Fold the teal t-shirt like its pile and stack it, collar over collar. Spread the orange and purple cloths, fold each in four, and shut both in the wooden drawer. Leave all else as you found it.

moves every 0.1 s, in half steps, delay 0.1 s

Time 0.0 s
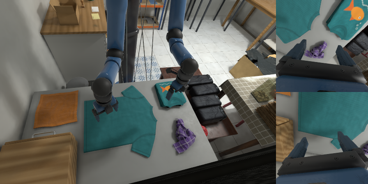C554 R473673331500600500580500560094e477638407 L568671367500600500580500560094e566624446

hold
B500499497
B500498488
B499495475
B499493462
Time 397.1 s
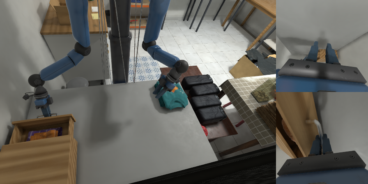C554 R380713338513582445482557580010e424649431 L542681371452582469535485408027e531649456

R511502448
R511502453
R510502456
R509502458
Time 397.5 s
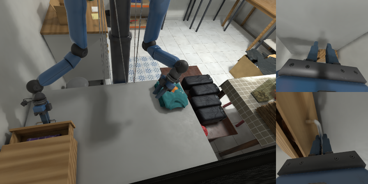C554 R383713328513582445482557580010e421649425 L542681371452582469535485408027e531649456

R508502461
R508502461
R507502464
R506502466
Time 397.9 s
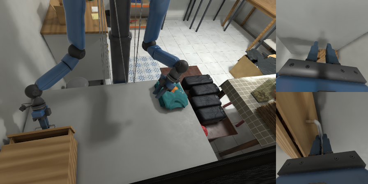C554 R384713321513582445482557580010e418647420 L542681371452582469535485408027e531649456

R506502471
R505502473
R504502476
R504502480
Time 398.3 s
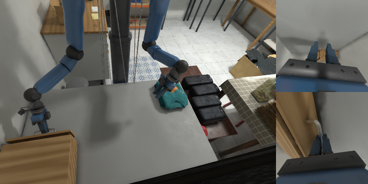C554 R385713316513582445482557580010e417646416 L542681371452582469535485408027e531649456

R505502482
R503502483
R502502486
R503502488
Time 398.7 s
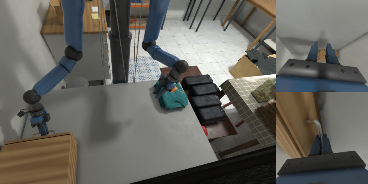C554 R386713313513582445482557580010e416646413 L542681371452582469535485408027e531649456

hold
hold
hold
R501502497499502498520
R500502500
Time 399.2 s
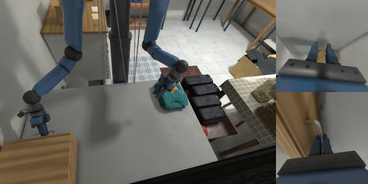C554 R386713313513582445482557580010e416645413 L542681371452582469535485408027e531649456

hold
R501502502502502499521
R498492505
R496482511
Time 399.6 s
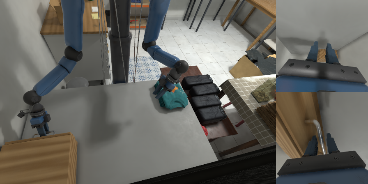C554 R386713313513583445483556581031e416646413 L542681370452582469535485408027e531649456

R495472518503500501500
R496466524
R494462525503500501500
R494460525504500500509 L500500500500500500508
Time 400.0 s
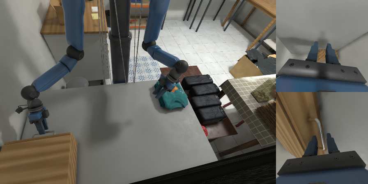C554 R385706317513583446483555582031e417647417 L542681371452582469535485408027e531649456

R495462527506502499500
R499466527508506498516 L500500500500500500517
R505466531510508498500
R509466533513508499522 L500500500500500500526
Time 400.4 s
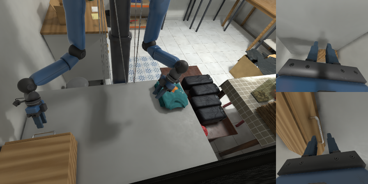C554 R384698323511586450485551585041e419648420 L542681370452582469535485408030e531649456

R514466535513506499500
R518464538510506498507 L500500500500500500509
R520464539510508498500
R523464540511508499508 L501498502500500500509
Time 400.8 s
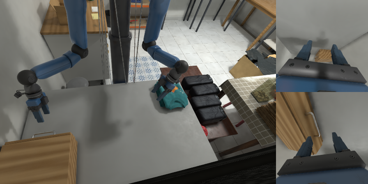C554 R388690331510590457491544589062e422649424 L542681370452582469535485408061e531649456

R525464544511506499500
R525466544510506498500 L500500500
R516478525
hold
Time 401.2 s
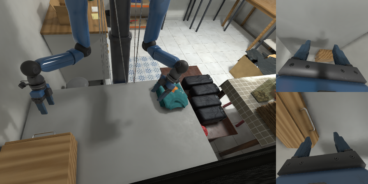C554 R393683340508593463496537593070e425649429 L542681371452582469535485408070e531649456

R500500500502500499500
hold
hold
hold
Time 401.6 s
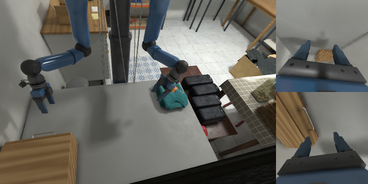C554 R393683341509593464496536593070e425649429 L542681370452582469535485408070e531649456

R500500500
hold
hold
hold
hold
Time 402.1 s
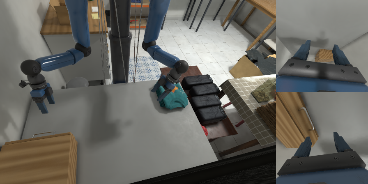C554 R393683341509593464496536593070e425649429 L542681371452582469535485408070e531649456

hold
hold
hold
hold
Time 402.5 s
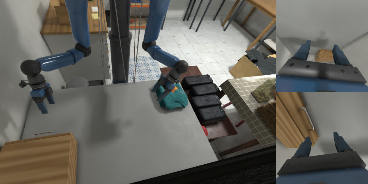C554 R393683341509593464496536593070e425649429 L542681370452582469535485408070e531649456

hold
hold
hold
hold
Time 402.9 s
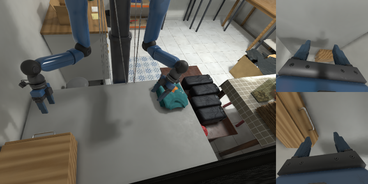C554 R393683341509593464496536593070e425649429 L542681370452582469535485408070e531649456

done
